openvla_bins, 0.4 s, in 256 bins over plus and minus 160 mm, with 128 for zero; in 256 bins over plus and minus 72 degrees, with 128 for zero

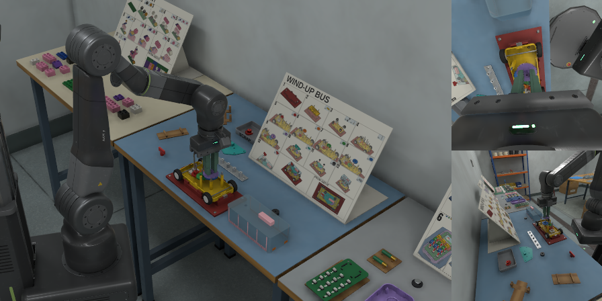R -43 54 1824, -1 82 57, -83 31 -46, 12. Base. Camera 1980, 0 -82 -57

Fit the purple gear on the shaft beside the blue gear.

128 132 130 128 128 128 0 128 128 128
